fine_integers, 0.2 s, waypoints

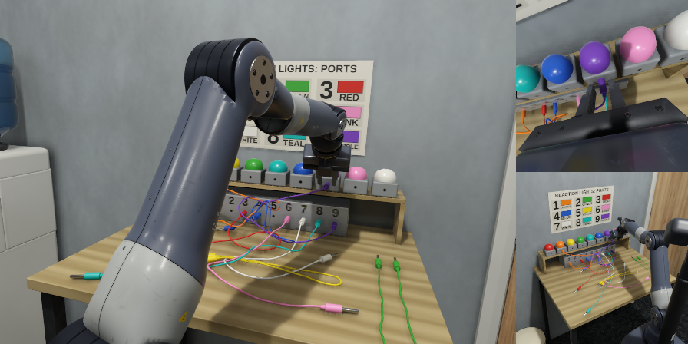R 720 -148 983, 69 1 -72, 1 -100 0, 26. Base. Camera -175 -219 1175, 94 28 -20, 29 -96 3
72044,-14783,98337,-29128,-242,-11717,2621,0,0,0

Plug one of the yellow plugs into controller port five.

69866,-13016,99661,-29265,39,-11432,2621,3,0,0
